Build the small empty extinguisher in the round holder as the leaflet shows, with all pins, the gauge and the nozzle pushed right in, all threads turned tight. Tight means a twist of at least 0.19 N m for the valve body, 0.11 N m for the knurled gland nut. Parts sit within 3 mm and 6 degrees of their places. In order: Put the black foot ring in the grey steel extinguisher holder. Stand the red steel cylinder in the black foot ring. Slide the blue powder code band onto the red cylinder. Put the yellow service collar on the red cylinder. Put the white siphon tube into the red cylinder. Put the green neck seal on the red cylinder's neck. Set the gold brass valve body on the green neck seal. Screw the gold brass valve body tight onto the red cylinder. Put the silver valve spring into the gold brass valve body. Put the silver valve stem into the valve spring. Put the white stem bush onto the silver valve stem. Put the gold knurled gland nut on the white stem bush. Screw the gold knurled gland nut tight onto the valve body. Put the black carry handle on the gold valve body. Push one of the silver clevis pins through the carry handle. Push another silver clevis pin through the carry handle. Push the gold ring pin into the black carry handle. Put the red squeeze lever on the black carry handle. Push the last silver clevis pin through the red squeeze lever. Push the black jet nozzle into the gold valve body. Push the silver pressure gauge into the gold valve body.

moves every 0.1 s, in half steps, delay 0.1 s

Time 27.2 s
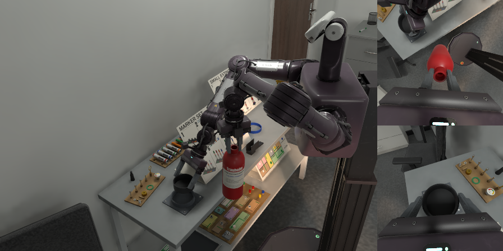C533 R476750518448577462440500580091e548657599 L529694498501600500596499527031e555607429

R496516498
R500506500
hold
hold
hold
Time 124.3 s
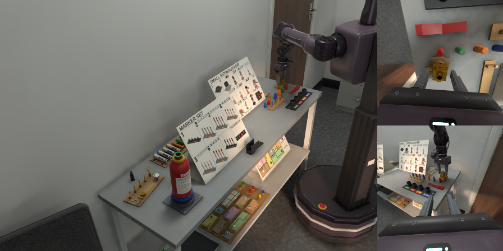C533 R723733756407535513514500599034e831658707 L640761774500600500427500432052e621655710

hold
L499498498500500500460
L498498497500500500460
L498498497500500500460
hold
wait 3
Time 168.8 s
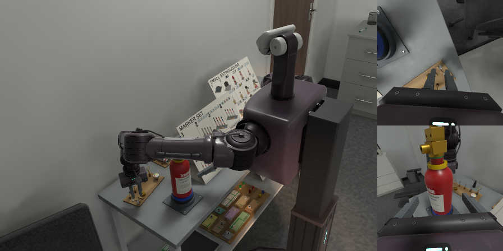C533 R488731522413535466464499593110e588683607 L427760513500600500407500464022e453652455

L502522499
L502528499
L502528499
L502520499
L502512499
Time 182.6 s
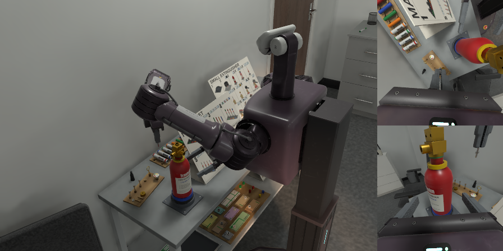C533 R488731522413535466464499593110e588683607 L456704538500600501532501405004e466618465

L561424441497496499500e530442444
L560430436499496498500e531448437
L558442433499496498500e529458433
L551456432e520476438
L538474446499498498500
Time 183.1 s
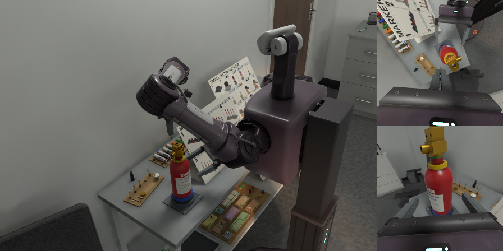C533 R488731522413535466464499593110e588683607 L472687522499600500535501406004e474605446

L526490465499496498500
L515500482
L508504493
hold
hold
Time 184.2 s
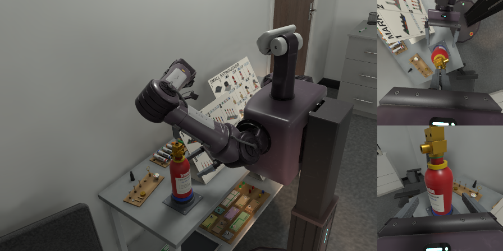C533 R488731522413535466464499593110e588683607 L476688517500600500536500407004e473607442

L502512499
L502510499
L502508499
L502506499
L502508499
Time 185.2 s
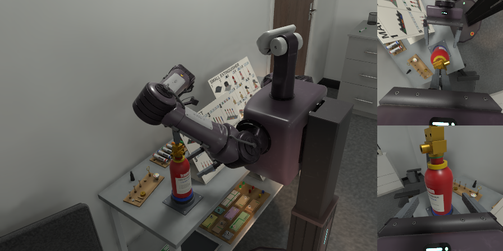C533 R488731522413535466464499593110e588683607 L476694517500600500536500407004e471609443

hold
hold
L502498499501500502514
hold
hold
hold
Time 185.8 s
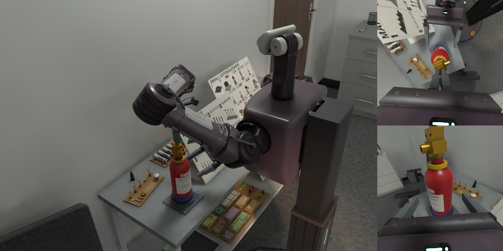C533 R488731522413535466464499593110e588683607 L476694517499600500536501407004e471609443

hold
hold
L501496497
L501488497
L500476496
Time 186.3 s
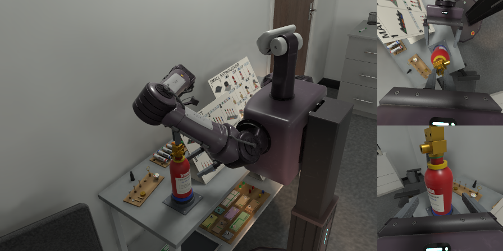C533 R488731522413535466464499593110e588683607 L475693517499600500536500407018e471609442

L492466491500504500500e512486489
L474472483500508500500e511490482
L453494474500512500500e502504478
L440524474500516500500e489516485
L433552483500518500500e478524498
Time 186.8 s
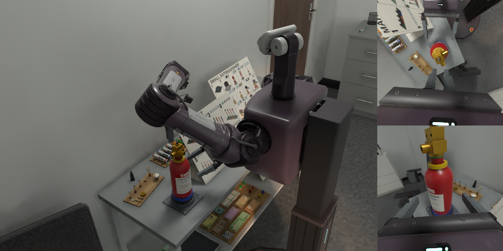C533 R488731522413535466464499593110e588683607 L468689512500600500529501404018e473608438

L435574495500516500500e474528515
L441584506500514500500e474530526
L450588512501514502500e466544533
L452588516501512502500e461556536
L453590518501512502500e462564538
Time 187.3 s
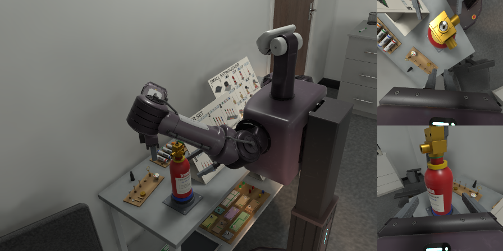C533 R488731522413535466464499593110e588683607 L451710513500600500515500401018e466616441

L455592521501512502500e464568539
L457592522501512502500e467576539
L457592522501512502500e473576541
L455592521501512502500e480572541
L454590519501512502500e486568545
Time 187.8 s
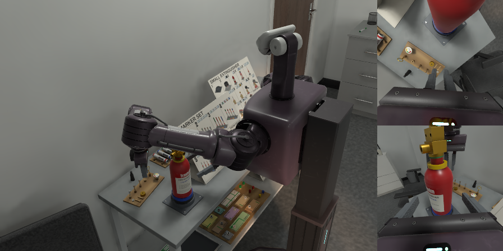C533 R488731522413535466464499593110e588683607 L436739518500600500502500400018e455638453

L453588515501514502500e490570540
L449586508501518502500e496564541
L452572500503518501500e500550532
L459552493503516501500e501540522
L472530491501512502500e498530513
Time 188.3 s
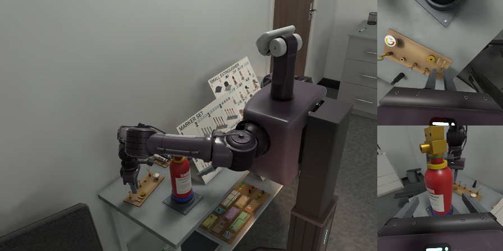C533 R488731522413535466464500593110e588683607 L422760519500600500487500401018e454653461

L486512492501508502500e498518505
L497502495e498512501
hold
hold
hold
hold
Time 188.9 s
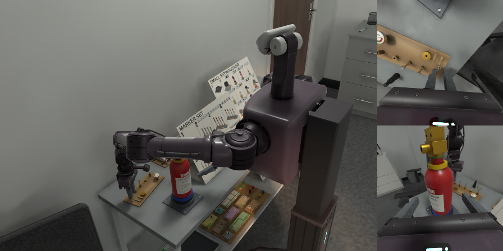C533 R488731522413535466464499593110e588683607 L420762517500600500483500401018e454656460

hold
L501498502
hold
L503498501
hold
hold
L502498499500500500503
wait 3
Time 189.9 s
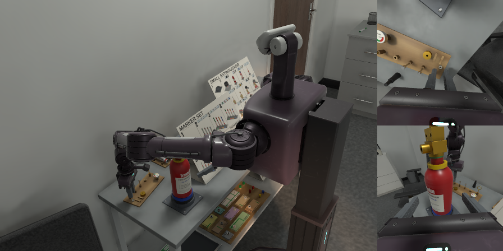C533 R488731522413535466464499593110e588683607 L420762518500600500484500401018e454656461

hold
L503500498
L503510498
L503522498
L502530499
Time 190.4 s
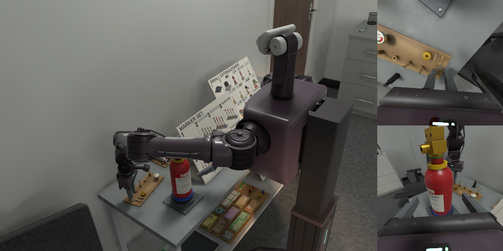C533 R488731522413535466464499593110e588683607 L420764518500600500484500401021e454657462

L503532498
L502524499
L503514498
hold
L503500501
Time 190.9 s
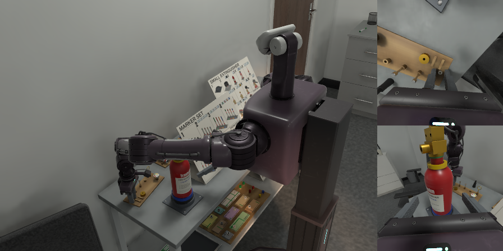C533 R488731522413535466464499593110e588683607 L420770518500600500484500401021e454661463

hold
hold
hold
L503498498500500500486
hold
hold
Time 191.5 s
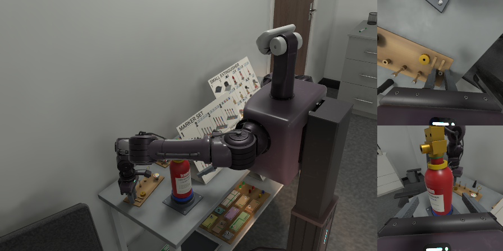C533 R488731522413535466464499593110e588683607 L421770518500600500484500401019e454661463

hold
hold
hold
L502494499
L502488499
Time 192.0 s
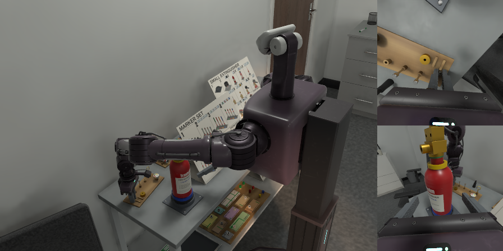C533 R488731522413535466464499593110e588683607 L420770518500600500484500401009e454661463

L502472499
L503454498
L509436500
L519422501500498500500
L533412502500496500500
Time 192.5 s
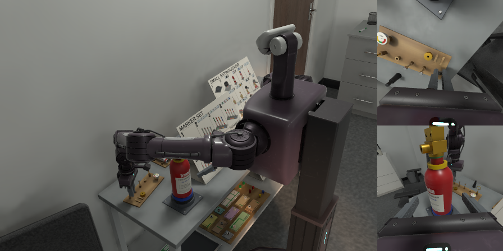C533 R488731522413535466464499593110e588683607 L422756518500600501484500401009e454653458

L545408502500496500500
L554408502499494498500e504452479
L558408502499494498500
L560408501497494499500e509450488
L562408500497494499500e513442490
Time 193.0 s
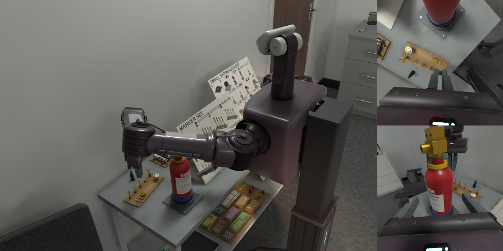C533 R488731522413535466464500593110e588683607 L434734519500600501489501401009e454643451

L564410500500494500500e519432494
L565412498500494500500e527426494
L567414497499494498500e531428494
L569416496499492498500e533434493
L569418493499492498500e535436492
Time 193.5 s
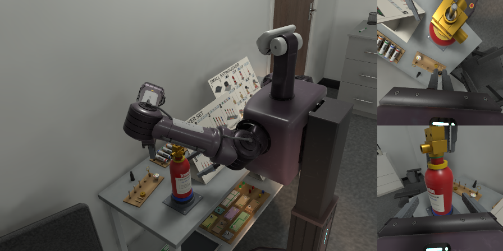C533 R488731522413535466464500593110e588683607 L453707519499600501495501400009e462621446

L574418493499492498500e541436491
L576424492499490498500e541444491
L573436491499486498500e539452492
L561454491499486498500e533460493
L546476492499490498500
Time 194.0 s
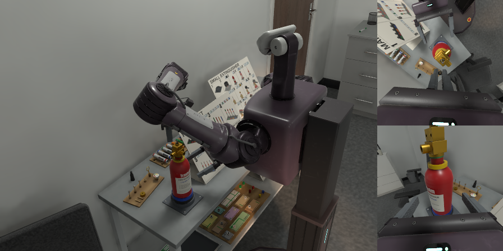C533 R488731522413535466464499593110e588683607 L472689517499600500506500400009e473606442

L528492496499492498500
L512500498
L506502499500498500500
hold
hold
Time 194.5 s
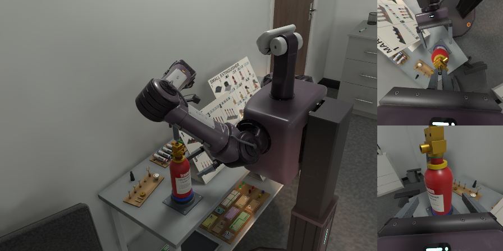C533 R488731522413535466464499593110e588683607 L476688517500600500510500401009e473606442

hold
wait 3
L501500497
hold
hold
L502500499
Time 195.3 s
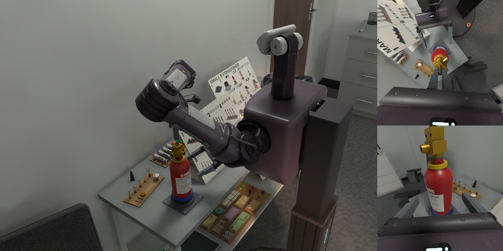C533 R488731522413535466464499593110e588683607 L476689517500600500510500401009e473606442

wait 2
L502502499
L503506498
L503508498499500503500
L502508499
L503506501
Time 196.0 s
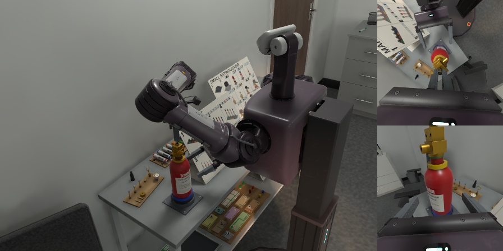C533 R488731522413535466464499593110e588683607 L476690517499600500510500401009e473606442

L502506499
L502504499
L503504498
hold
hold
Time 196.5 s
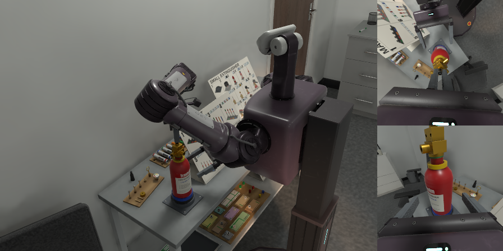C533 R488731522413535466464499593110e588683607 L476692517499600500510500401009e472607443

L502498499
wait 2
L502500499
L502502499
L502506499
L502510499
L502510499
L502508496501500497500
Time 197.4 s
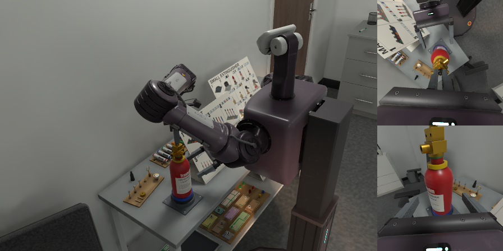C533 R488731522413535466464499593110e588683607 L476694517499600500510500401009e472608444

L502506496
L502504499500500500500
L502500499
hold
hold
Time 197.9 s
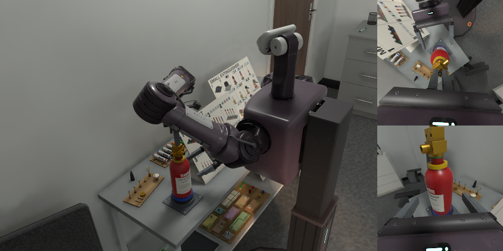C533 R488731522413535466464499593110e588683607 L476695517500600500510500401009e471608443

L502500499500500500511
hold
hold
hold
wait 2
L502494499
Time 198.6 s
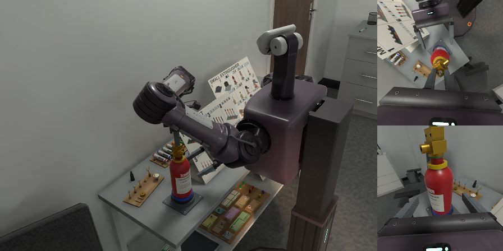C533 R488731522413535466464499593110e588683607 L476695517500600500510500401020e471608444

L503486498
L500474500501498502500
L495462503500496500500
L482462508500486500500e513484507
L460474515500472500500e509490516
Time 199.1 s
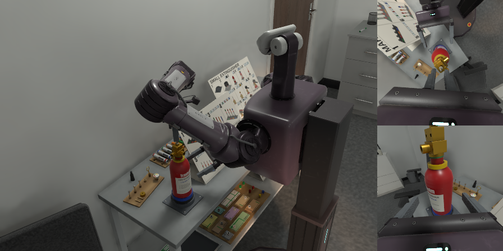C533 R488731522413535466464499593110e588683607 L475689517500600500513500401020e472607443

L442500519500462500500e495504524
L430530514500454500500
L429556508500452500500
L434574501501456502500
L443584497501462502500
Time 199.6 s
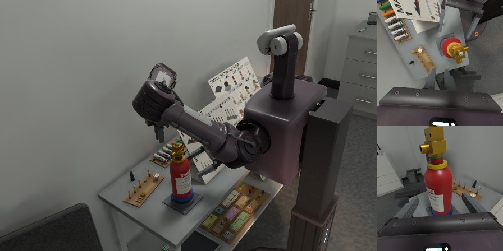C533 R488731522413535466464499593110e588683607 L455698521500600500553500415020e468612448

L451590495501466502500e470544517
L457592497503470501500
L461594499503472501500e466562517
L463596503500474500500e463578521
L466596505500476500500e470578524
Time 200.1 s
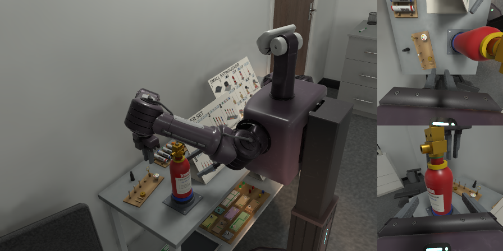C533 R488731522413535466464499593110e588683607 L444721520500600500574500432020e461623451

L467596507501476502500e477570529
L469596511501476502500e482572529
L474596515501478502500e487572535
L475594516501480502500e494568542
L477582520503482501500e501554546
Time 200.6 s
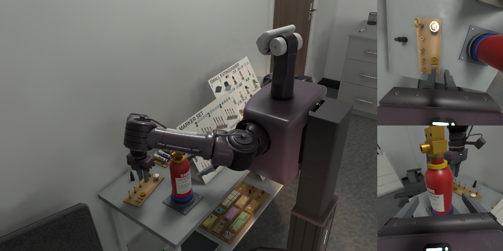C533 R488731522413535466464499593110e588683607 L434751524500600500588500452020e454647461

L482566517503486501500
L490544510501492502500
L498520504500496500500
L501504502
L500500500
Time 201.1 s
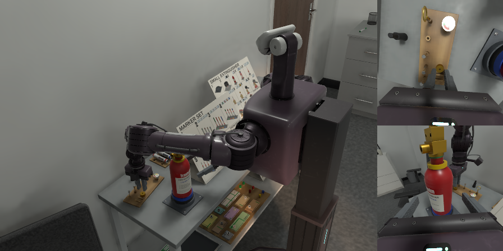C533 R488731522413535466464499593110e588683607 L431762526500600500591500459020e455654466

hold
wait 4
L503496498
hold
hold
hold
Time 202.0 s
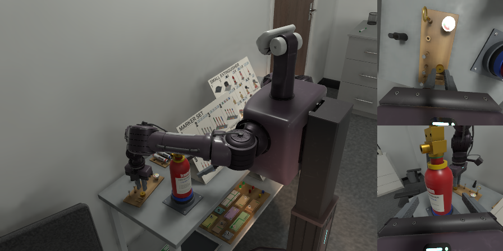C533 R488731522413535466464499593110e588683607 L431762526500600500591500459020e455653466

L502498499500500500512
hold
hold
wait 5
L502500499
L502502499
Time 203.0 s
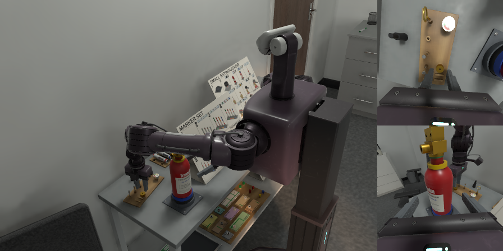C533 R488731522413535466464499593110e588683607 L431762526500600500591500459032e455654466

L501510497
L500522496
L501530497
L502532499e503534510
L502524499501500502500e500532504
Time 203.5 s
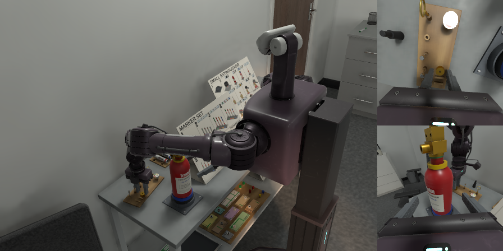C533 R488731522413535466464499593110e588683607 L430768526500600500591500459032e455656467

L502514496
L503504498
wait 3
L502498499500500500483
hold
hold
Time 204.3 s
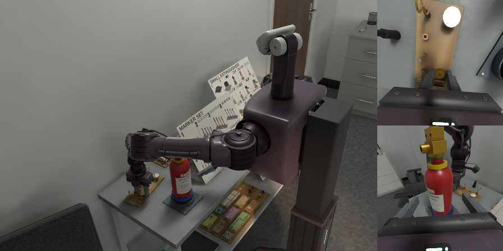C533 R488731522413535466464499593110e588683607 L430771526500600500591500459032e455660467

L502498499
hold
hold
L502494499
L502488499
L502474499500500500490
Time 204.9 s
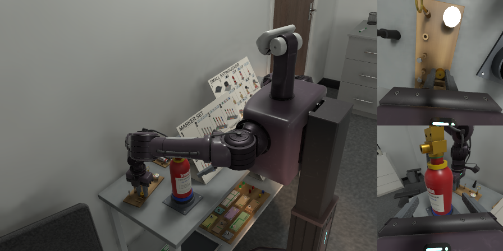C533 R488731522413535466464499593110e588683607 L430770526500600500591500459023e455660467

R504498500 L502454499
R501500497 L505436502
R492504493499500503500 L513422507
R478508489 L523414512
R467512486 L535410517500498500500
